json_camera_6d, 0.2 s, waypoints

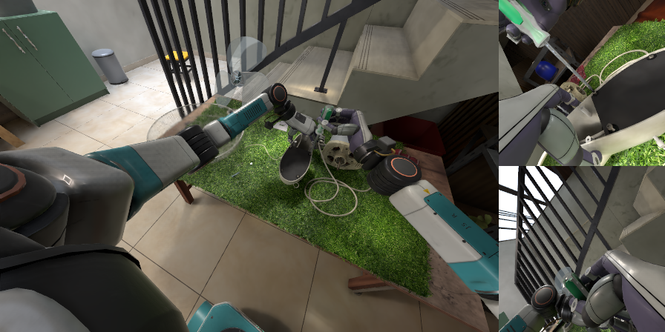R 210 -141 472, -81 -37 45, 53 -80 29, 10, tips 16 33 121, 22 60 122, 6 55 120, -13 55 119, -27 56 107. L 212 -89 657, 24 55 80, -89 -21 41, 71, tips 15 -7 122, 21 -96 121, 4 -89 123, -13 -87 119, -28 -88 105. Camera 544, 0 -64 -77
{"right": {"position": [0.210, -0.141, 0.472], "rotation": [-0.249, -0.473, -0.845, 0.528, -0.798, 0.291], "gripper": 0.010, "thumb": [0.016, 0.033, 0.121], "index": [0.022, 0.060, 0.122], "middle": [0.006, 0.055, 0.120], "ring": [-0.013, 0.055, 0.119], "little": [-0.027, 0.056, 0.107]}, "left": {"position": [0.212, -0.089, 0.657], "rotation": [-0.392, 0.808, -0.441, -0.890, -0.210, 0.406], "gripper": 0.071, "thumb": [0.015, -0.007, 0.122], "index": [0.021, -0.096, 0.121], "middle": [0.004, -0.089, 0.123], "ring": [-0.013, -0.087, 0.119], "little": [-0.028, -0.088, 0.105]}}

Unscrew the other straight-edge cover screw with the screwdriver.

{"right": {"position": [0.209, -0.136, 0.475], "rotation": [-0.228, -0.425, -0.876, 0.174, -0.903, 0.393], "gripper": 0.001, "thumb": [0.016, 0.061, 0.107], "index": [0.021, 0.048, 0.119], "middle": [0.005, 0.048, 0.116], "ring": [-0.012, 0.052, 0.117], "little": [-0.027, 0.056, 0.108]}, "left": {"position": [0.212, -0.088, 0.658], "rotation": [-0.386, 0.811, -0.439, -0.889, -0.201, 0.412], "gripper": 0.056, "thumb": [0.016, -0.021, 0.121], "index": [0.020, -0.091, 0.122], "middle": [0.004, -0.081, 0.123], "ring": [-0.013, -0.085, 0.120], "little": [-0.028, -0.088, 0.105]}}
